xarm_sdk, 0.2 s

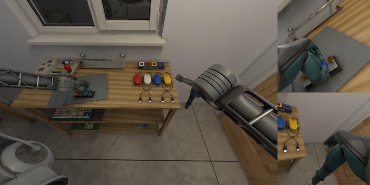R 578 39 236, 0 0 -100, 100 0 0, 96, tips 15 -12 123, 21 106 124, 4 106 125, -13 107 122. L 318 620 40, 0 -1 -100, -77 -64 1, 5, tips 18 -32 107, 18 -60 108, 7 -45 63, -10 -42 56. Camera 216 49 626, 46 40 -80, 66 -76 0
right.set_servo_cartesian([578.2, 39.4, 236.0, -180.0, 0.0, 90.0])
right.set_gripper_position(850)
right.move_thumb(14.9, -12.0, 123.1)
right.move_index(21.1, 105.6, 124.2)
right.move_middle(3.9, 106.3, 125.3)
right.move_ring(-12.5, 106.7, 121.6)
left.set_servo_cartesian([318.2, 619.8, 40.1, 179.7, -0.3, -50.4])
left.set_gripper_position(48)
left.move_thumb(18.5, -31.7, 106.8)
left.move_index(18.3, -59.6, 108.2)
left.move_middle(6.5, -44.7, 63.4)
left.move_ring(-9.8, -42.1, 55.7)

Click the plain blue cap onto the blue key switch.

right.set_servo_cartesian([578.2, 39.3, 236.0, -180.0, 0.0, 90.0])
left.set_servo_cartesian([318.3, 619.8, 35.2, 179.7, -0.3, -50.4])
left.set_gripper_position(0)
left.move_thumb(17.9, -34.5, 104.7)
left.move_index(19.4, -54.3, 105.3)
left.move_middle(6.5, -44.8, 63.3)
left.move_ring(-9.8, -41.3, 56.5)
